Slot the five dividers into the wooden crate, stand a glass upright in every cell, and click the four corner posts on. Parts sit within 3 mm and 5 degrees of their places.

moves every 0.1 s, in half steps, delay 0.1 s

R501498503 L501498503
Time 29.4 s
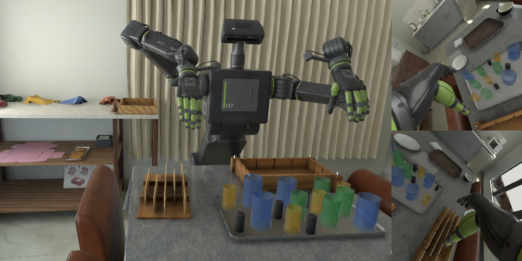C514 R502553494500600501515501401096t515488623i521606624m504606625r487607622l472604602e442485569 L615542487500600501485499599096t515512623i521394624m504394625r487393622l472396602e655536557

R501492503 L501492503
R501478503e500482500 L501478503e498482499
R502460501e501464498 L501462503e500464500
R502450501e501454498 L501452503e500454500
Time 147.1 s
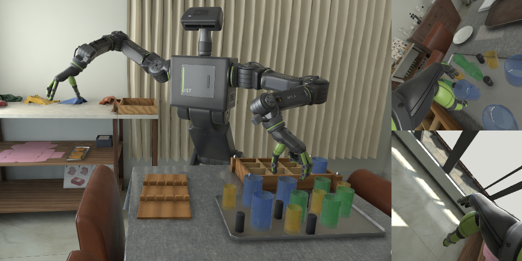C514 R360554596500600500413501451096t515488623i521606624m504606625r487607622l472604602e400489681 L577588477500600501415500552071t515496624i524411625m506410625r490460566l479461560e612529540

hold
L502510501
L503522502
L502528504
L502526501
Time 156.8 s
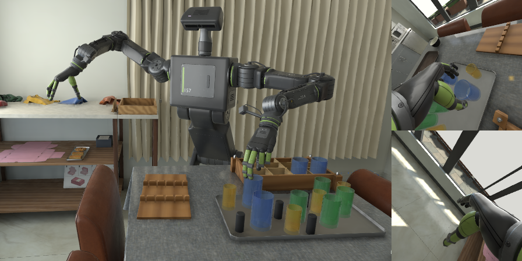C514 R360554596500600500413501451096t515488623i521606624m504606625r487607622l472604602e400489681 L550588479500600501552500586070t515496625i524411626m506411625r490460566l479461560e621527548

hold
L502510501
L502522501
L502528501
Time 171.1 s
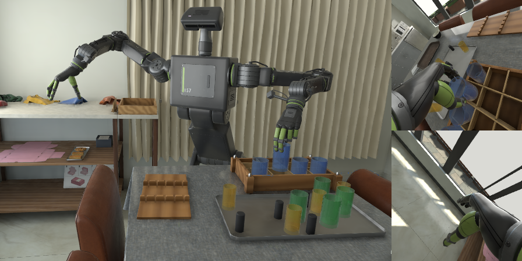C514 R360554596500600500413500451096t515488623i521606624m504606625r487607622l472604602e400489681 L582579521500600501552499586052t515488624i524422626m506422625r490458556l478458551e641524600

L500506500
L500518500
L500526500502500501500
L499532497
L498536499
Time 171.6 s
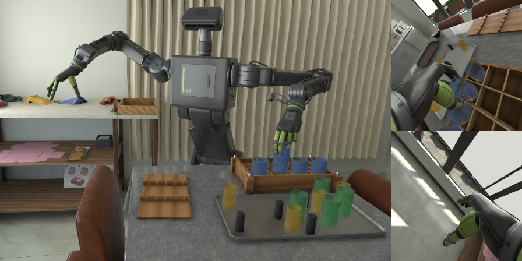C514 R360554596500600500413500451096t515488623i521606624m504606625r487607622l472604602e400489681 L582582521500600501552499586052t515488624i524422626m506422625r490458556l478458551e641524600

L501536498e499506494
L501532498
L498526499
L499518502
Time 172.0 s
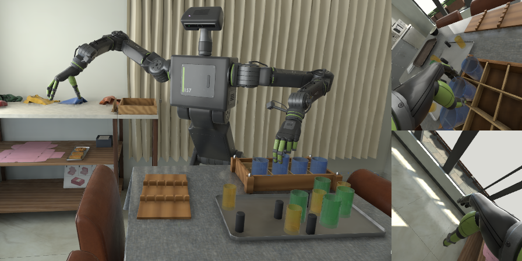C514 R360554596500600500413500451096t515488623i521606624m504606625r487607622l472604602e400488681 L582590521499600502552499586052t515488624i524422626m506421625r490458556l478458551e641524598

L500510500
L499506497
L499502497
hold
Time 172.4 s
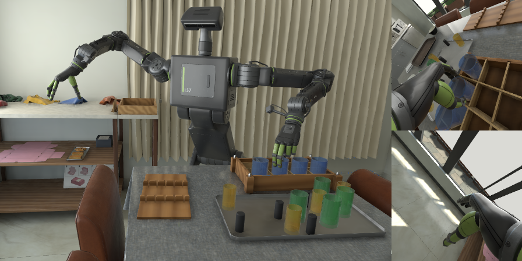C514 R360554596500600500413500451096t515488623i521606624m504606625r487607622l472604602e400488681 L582593521499600502552499586052t515488624i524422626m506422625r490458556l478458551e641524597

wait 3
Lt500486499i499507499m500506499r500499500
Lt500495500i500502500m500502500
L500498500t500501500i500499500m500499500r500501500
L500496500t500503500i500497500m500497500r500501500
L500484500t500505500i500495500m500495500
L502472497t500508500i500489500m500490500r500500503l500502504
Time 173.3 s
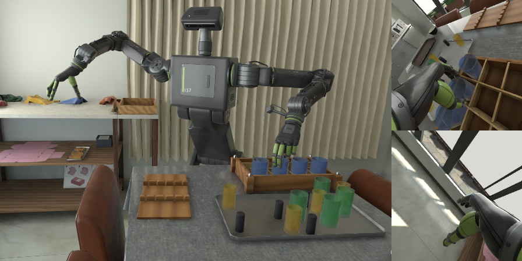C514 R360554596500600500413500451096t515488623i521606624m504606625r487607622l472604602e400489681 L582593521499600502552499586056t515491625i524420626m506420625r490458556l478458551e641524598

L510464485500510500500t500505500i500492500m500492500r500501504l500501503
L521462468500520500500t500501500r500501507l501502505
L535470449500526500500m500499500l500501503e498506473
L548482433500526500500r500500504e496510457
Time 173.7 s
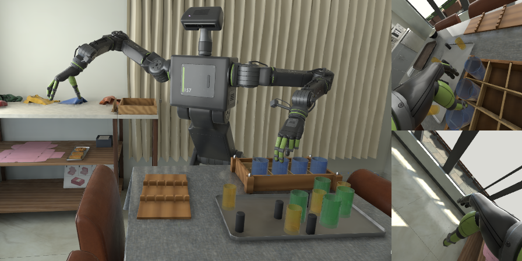C514 R360554597500600500413500451096t515488623i521606624m504606625r487607622l472604602e400488681 L585586518500600501558499582072t515497625i524410626m506410625r490459561l478460554e641523598

L560490422500526500500l500500502e495504445
L563498417498526499500r500500502e490502434
L558504421498528499500l501500502
L553508429498528499500
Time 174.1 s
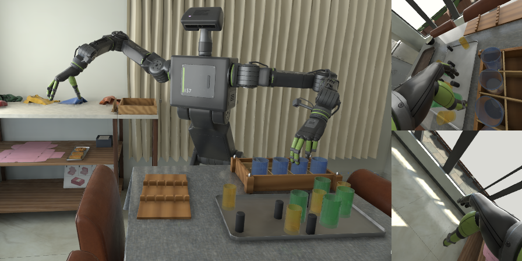C514 R360554596500600500413501451096t515488623i521606624m504606625r487607622l472604602e400489681 L597584502500600501572499569071t515496625i524410626m506410625r490459565l478461558e639525586

L545516441498526499500l500500502
L535520453498524499500l500500501
L521522471498518499500
L511522486498512499500
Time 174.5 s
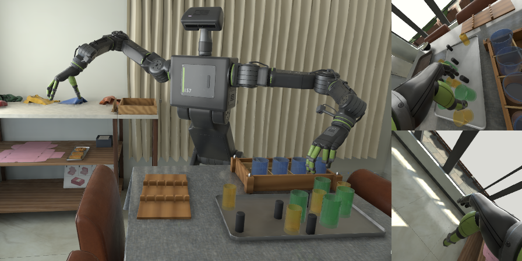C514 R360554596500600500413500451096t515488623i521606624m504606625r487607622l472604602e400489681 L607587489500600501584500553071t515496625i524410626m506410625r490459566l478461559e635524571

L505516496
L501506498
hold
L500500500
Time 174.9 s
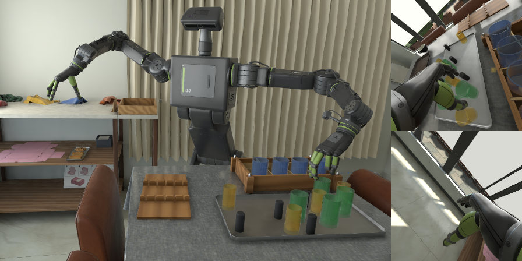C514 R360554596500600500413500451096t515488623i521606624m504606625r487607622l472604602e400489681 L608591487500600500587500549071t515496625i524410626m506410625r490459566l479461559e634523568

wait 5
L498498499
hold
hold
hold
L497510501t500496500i500504500m500505500
L496522500
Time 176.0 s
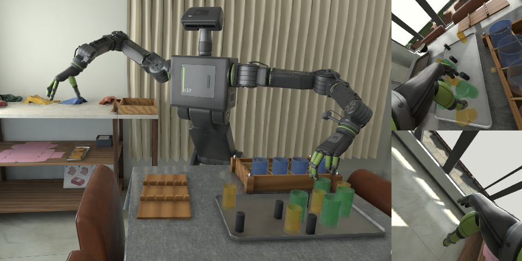C514 R360554596500600500413500451096t515488623i521606624m504606625r487607622l472604602e400489681 L608591487500600500587500549071t515496625i524410626m506410625r490459566l479461559e634523567

L497526498t500496500i500504500
L498524499t500496500m500502500
L500518500t500501500i500499500m500501500
L500512500t500494500i499503500m500503500r500500499l500500499
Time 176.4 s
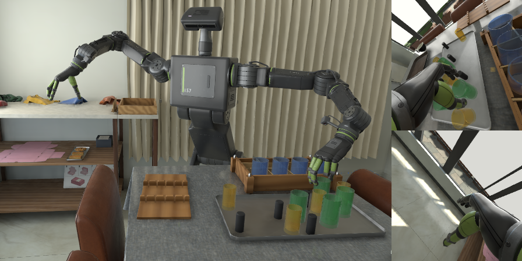C514 R360554596500600500413500451096t515488623i521606624m504606625r487607622l472604602e400489681 L608596487500600500587500549061t515491625i524415626m506415625r490459566l479461559e633524566

L500506500t500501500i500501500m500499500r500501500l501500500
Lt500501500
Li500499500l500500501
hold
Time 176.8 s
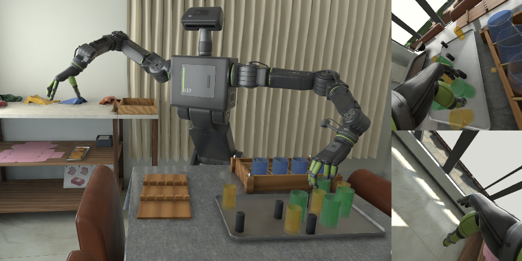C514 R360554596500600500413500451096t515488623i521606624m504606625r487607622l472604602e400489681 L608598487500600500587500549060t515490625i524416626m506415625r490460566l479461559e633524565

Lt500496500i500504500m500505500r500499500
hold
Lt500496500i500505500m500505500
Lt500496500i500505500m500505500
Li500505500m500505500
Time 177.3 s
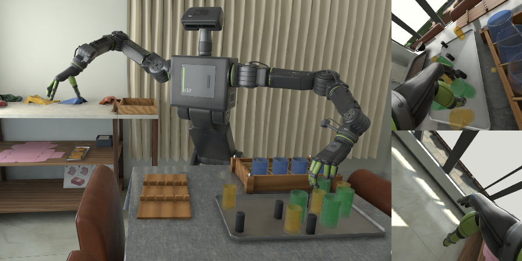C514 R360554596500600500413500451096t515488623i521606624m504606625r487607622l472604602e400489681 L608598487500600500587500549053t515488625i524420626m506420626r490460566l478461560e633524565

Lt500496500i500506500m500505500
Lt500496500i500503500m500505500
Lt500501500i500501500m500505500
Lt500497499i500503499m500502499
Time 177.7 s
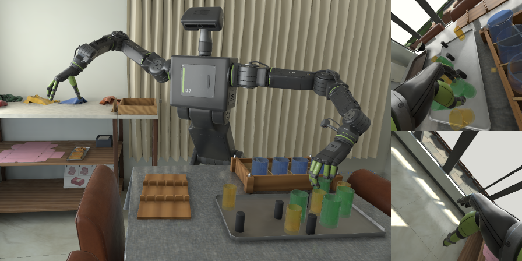C514 R360554596500600500413500451096t515488623i521606624m504606625r487607622l472604602e400489681 L608598487500600500587500549045t515486625i524425626m506426626r490459566l478461560e633524565

Lt501489499i499507499m500503499r500500498l500500498
Lt501481497i499509498m500506498r500500497l501500497
Lt501481497m500507498
L497494501t501481496i499511498m500509497r500500497l501499497
L497480501t502481497r500500497
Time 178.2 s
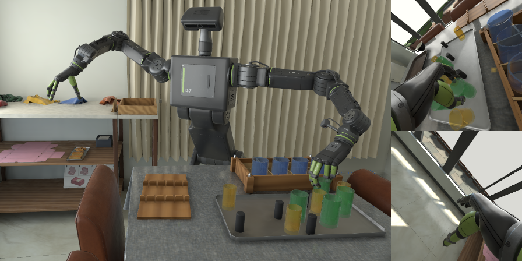C514 R360554596500600500413500451096t515488623i521606624m504606625r487607622l472604602e400489681 L608598487500600500587500549043t515484624i524426625m506427625r490460563l479461557e633524565

L500462500r500500497l500500498
L500442504r500500497l500500498
L496426509
L495410523m500508498r500499497l500499498
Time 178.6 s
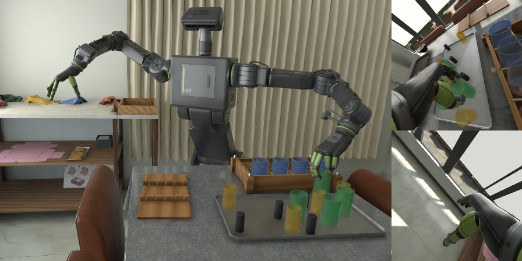C514 R360554596500600500413500451096t515488623i521606624m504606625r487607622l472604602e400489681 L608589487500600500587500549043t515484624i524426625m506427625r491460559l479460554e634523568

L491404540
L487412568e520512565
L483428594r499499499l500499498e521526582
L480456613e518528597
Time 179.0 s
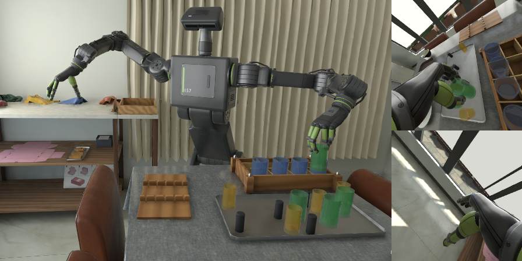C514 R360554596500600500413501451096t515488623i521606624m504606625r487607622l472604602e400489681 L606570498500600500587500549043t515484624i524426625m506427625r491459557l479459552e638524578

L477478621502502501500e513522606
L477494625r500499499e504524609
L476500622
L478518605
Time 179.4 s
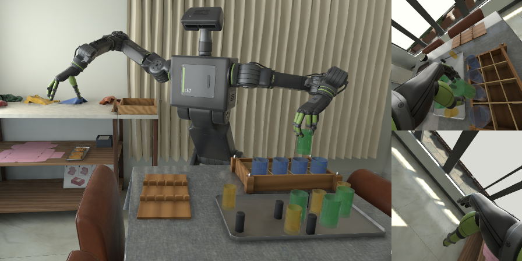C514 R360554596500600500413500451096t515488623i521606624m504606625r487607622l472604602e400489681 L601565525500600499587500549043t515484624i524426625m506427625r490458556l478458551e640530601

L483538582
L491554544
L497562512e493514522
L498554499
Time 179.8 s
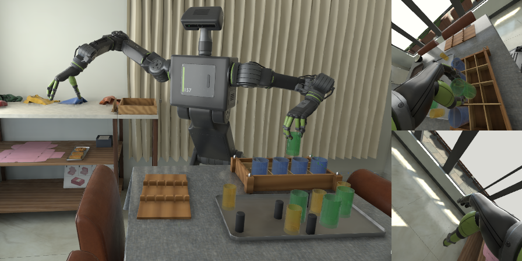C514 R360554597500600500413500451096t515488623i521606624m504606625r487607622l472604602e400488681 L598574539500600500587500548043t515484624i524426625m506427625r490457556l478458551e637533619

L499538497
L500520500
L500506500
hold
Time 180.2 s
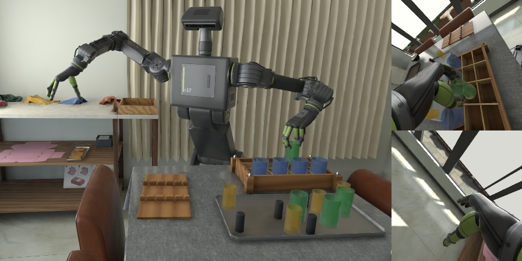C514 R360554596500600500413500451096t515488623i521606624m504606625r487607622l472604602e400488681 L598582539500600500588500548043t515484624i524426625m506427625r490457556l478458551e637535620

L499500497
L499500497
hold
hold
L501510498
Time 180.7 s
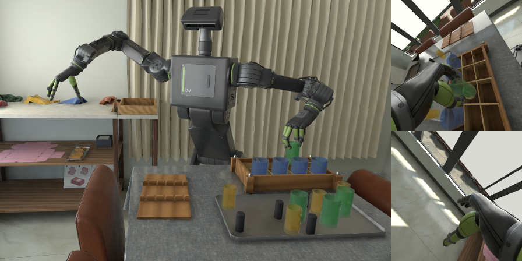C514 R360554596500600500413500451096t515488623i521606624m504606625r487607622l472604602e400488681 L598582539500600500588500548043t515484624i524426625m506427625r490457556l478458551e637535620

L502524497
L502536497502500501500
L499542497
L499542497e498514499
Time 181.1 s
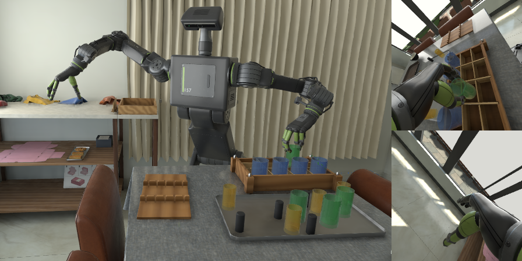C514 R360554597500600500413500451096t515488623i521606624m504606625r487607622l472604602e400488681 L599586539499600501588500548043t515484624i524426625m506427625r490457556l478458551e637535619

L500538500
L500528500
L499516497
L499508497
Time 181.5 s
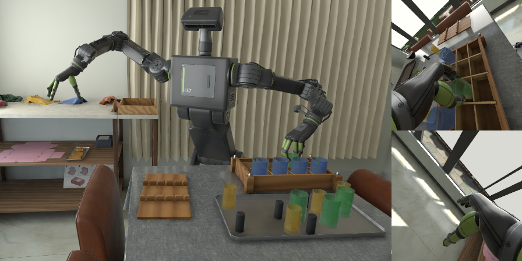C514 R360554596500600500413500451096t515488623i521606624m504606625r487607622l472604602e400489681 L599595539499600501588500548043t515484624i524426625m506427625r490457556l478458551e637537619

hold
L498500499
hold
hold
L499500497
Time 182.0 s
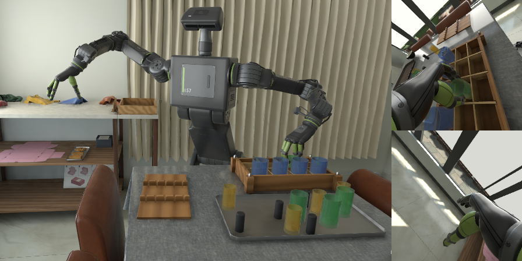C514 R360554596500600500413500451096t515488623i521606624m504606625r487607622l472604602e400489681 L599596539499600501588500548043t515484624i524426625m506427625r490457556l478458551e637537619

hold
Lt501490499i499505499m500504499
L500500500t499500500i500500501m500500501
L500498500t500502500i500498500m500498500
Lt500504500i500496500m500496500
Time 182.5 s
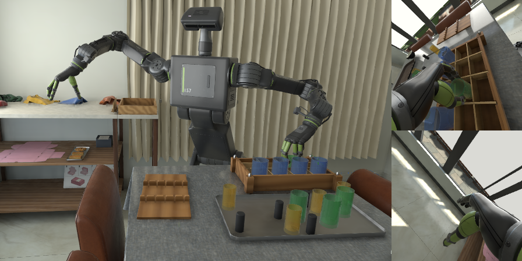C514 R360554596500600500413500451096t515488623i521606624m504606625r487607622l472604602e400489681 L599596539499600501588500548044t515485625i524425626m506426626r490457556l478458551e637537619

L498490499t500509499i500490499m500489499r500501502l500501501
L498472499t500506500r500503503l501502505
L498458489500498500500t500502500m500494500r500502506l500501504
L494448472500496500500i499499500r500501504l501502504
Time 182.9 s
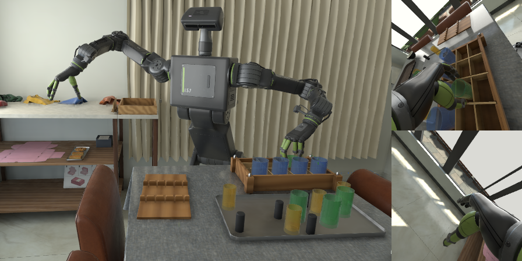C514 R360554596500600500413500451096t515488623i521606624m504606625r487607622l472604602e400489681 L598593539499600501588500548061t515493624i524416625m506417625r490459558l478459552e637537619

L486456444500494500500l500501504
L479474411501494498500r500500502l501501504e515490410
L474488386501494498500r500500502l500500503e512484382
L469496374500494500500r500500502e503478373
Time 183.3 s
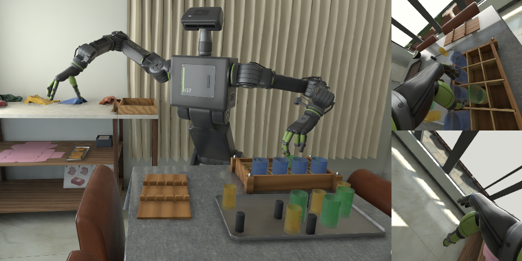C514 R360554597500600500413500451096t515488623i521606624m504606625r487607622l472604602e400489681 L596585528500600501586500552062t515492624i523415625m506415625r490460562l479461558e639534608

L468500372500494500500r500500502
L468498372498494499500r500500502
L469500374498492499500
L471502372497492501500
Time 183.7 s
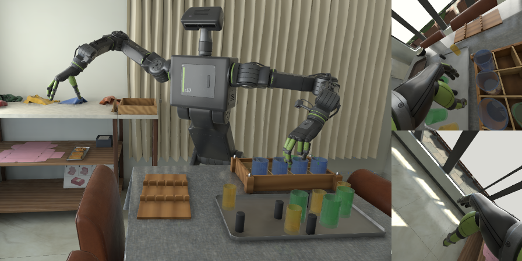C514 R360554596500600500413500451096t515488623i521606624m504606625r487607622l472604602e400489681 L590585501500600502583499555062t515492624i523415625m506415625r490460565l478461560e638527580

L472504377498494499500
L473506383498494499500
L476510397498494499500
L480514416497492501500e441492429
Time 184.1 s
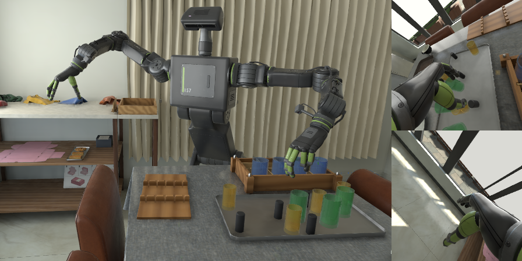C514 R360554596500600500413500451096t515488623i521606624m504606625r487607622l472604602e400489681 L584586474500600502581499559062t515492624i523415625m506415625r490460566l478461560e626520555

L487518439e452498448
L494520461497496498500
L499518480
L500506493
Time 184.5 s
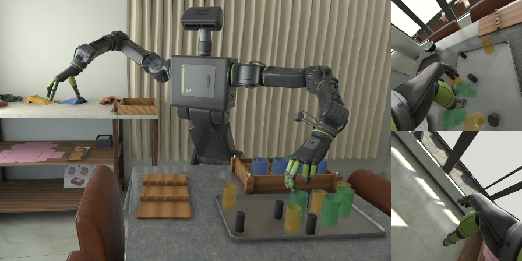C514 R360554596500600501413501451096t515488623i521606624m504606625r487607622l472604602e400489681 L580590460500600501578499562062t515492624i523415625m506415625r490460566l478461560e615520542

L501500498
hold
hold
hold
L502512501
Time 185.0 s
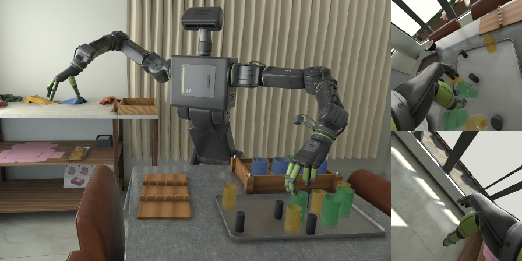C514 R360554596500600500413501451096t515488623i521606624m504606625r487607622l472604602e400489681 L580591459501600501578499563062t515492624i523415625m506415625r490460566l478461560e614520541

L503524499
L502528501
L500524500
L500518500
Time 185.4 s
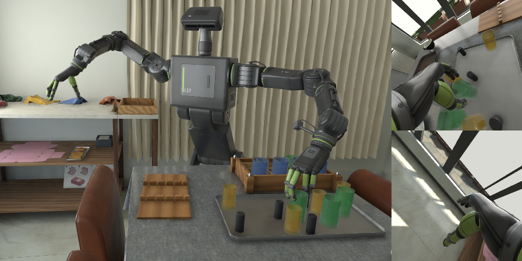C514 R360554596500600500413501451096t515488623i521606624m504606625r487607622l472604602e400489681 L581596459501600501578499563062t515492624i523415625m506415625r490460566l478461560e614522540

L499510502
L501504503
hold
hold
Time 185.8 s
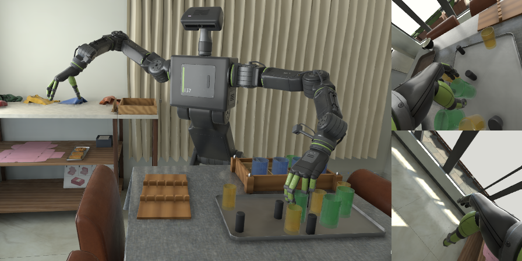C514 R360554596500600500413501451096t515488623i521606624m504606625r487607622l472604602e400489681 L580598459501600501578499563062t515492624i523415625m506415625r490460566l478461560e613523540

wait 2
Lt500495500i500505500m500505500
hold
Lt500495500i500505500m500505500
Lt500496500i500505500m500505500
Lt500496500i500505500m500505500
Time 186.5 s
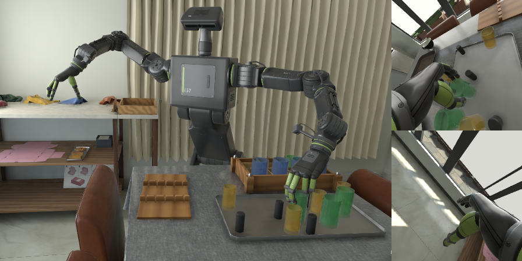C514 R360554596500600500413501451096t515488623i521606624m504606625r487607622l472604602e400489681 L581598459501600500578499563052t515487624i523420625m506420625r490460566l478461560e613523540

Lt500496500i500505500m500505500
Lt500501500i501500500m500505500
Lt500497500i500501500m500501500
Lt501489499i499504500m500503499r500499498l501500498
Lt501482497i499507499m500506498r500500497
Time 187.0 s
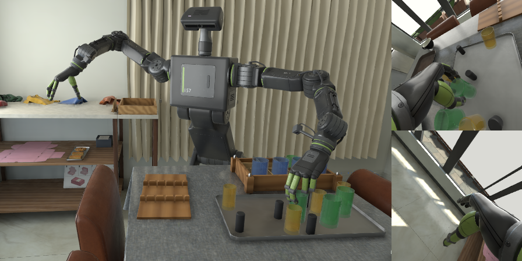C514 R360554596500600500413501451096t515488623i521606624m504606625r487607622l472604602e400489681 L581598459501600500578499563046t515486625i524424625m506425626r490460566l478461559e613523540

L500496500t501482497i499508498m500508497r500500497l501500497
L500482500500502500500t501482497i499511498m500510497r500500497
L499462502500506500500r500500497l501500497
L498444506500514500500r500500497
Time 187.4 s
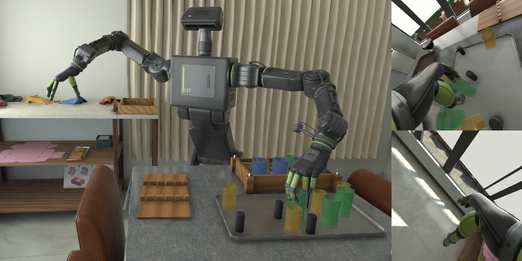C514 R360554596500600501413501451096t515488623i521606624m504606625r487607622l472604602e400489681 L580596459501600501579499562043t515483624i524425625m506426625r490460562l479461556e613523540

L496430514500518500500r500500497l500500498
L492416528500520500500r500499497l500500498e517466518
L490412546500522500500
L482418572502522501500l500499498
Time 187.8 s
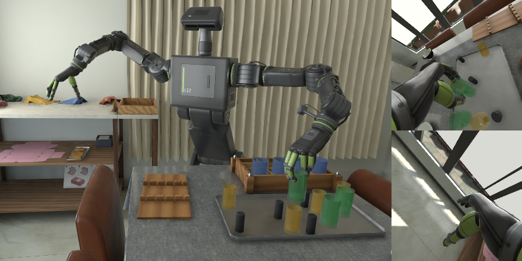C514 R360554596500600501413501451096t515488623i521606624m504606625r487607622l472604602e400489681 L579581463501600500586499551043t515484624i524425625m506426625r491460558l479461553e616518542

L478430593502520501500r499499499
L474448607500520500500
L472466615500520500500
L469482618502522501500r500499499l500499499
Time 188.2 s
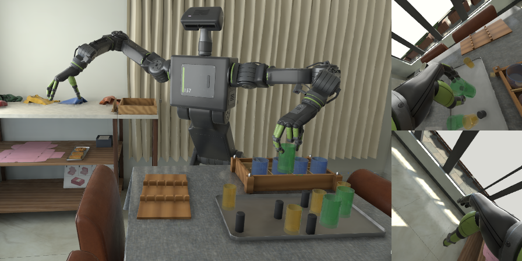C514 R360554596500600500413501451096t515488623i521606624m504606625r487607622l472604602e400489681 L574568483501600500593499537043t515484624i524425625m506426625r490459557l479460552e626517554

L470492621502522501500
L470496621502522501500
L468498620503520499500
L468500620503520499500
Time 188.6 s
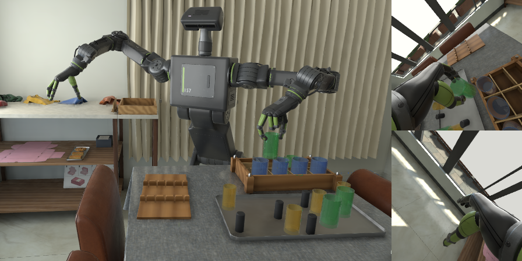C514 R360554596500600500413501451096t515488623i521606624m504606625r487607622l472604602e400489681 L567566508500600499598500521043t515484624i524425625m506426625r490458556l478459551e634523569

L470504616503522502500e514534552
L476522596503522502500
L481540571502520501500
L490556538503516499500
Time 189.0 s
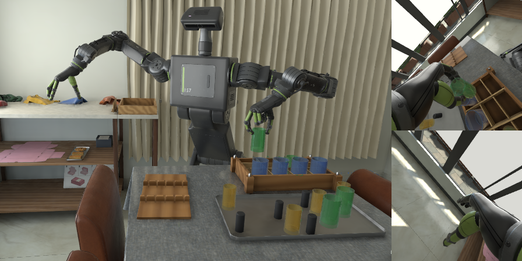C514 R360554596500600500413500451096t515488623i521606624m504606625r487607622l472604602e400489681 L561569531500600500600500506043t515484624i524425625m506426625r490458556l478459551e638529580

L496560514503512499500
L500550500502506501500
L501534498
L500518500
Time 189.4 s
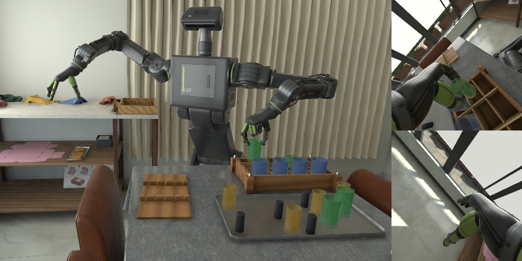C514 R360554596500600500413501451096t515488623i521606624m504606625r487607622l472604602e400489681 L561580534500600501600500499043t515484624i524425625m506426625r490458556l478459551e638529581

hold
hold
hold
L499500497
hold
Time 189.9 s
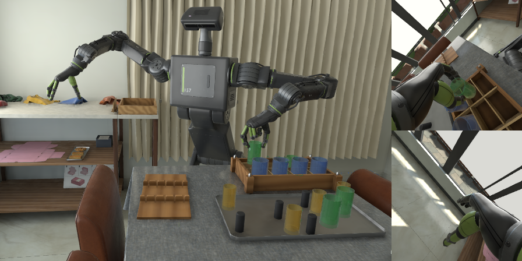C514 R360554596500600500413500451096t515488623i521606624m504606625r487607622l472604602e400489681 L560582534500600501600500499043t515484624i524425625m506426625r490458556l478459551e638529581

hold
L500498500
L500500500
L502510497
L503522495503500499500
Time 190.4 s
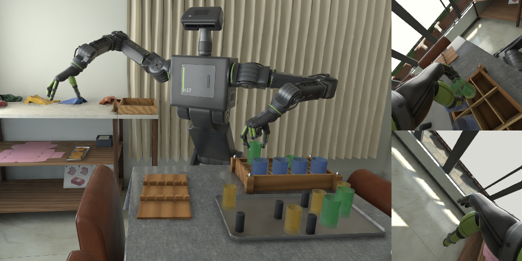C514 R360554596500600500413500451096t515488623i521606624m504606625r487607622l472604602e400489681 L560582534500600501600500499043t515484624i524425625m506426625r490458556l478459551e638529581

L502536497
L501544498
L501542498
L500536500
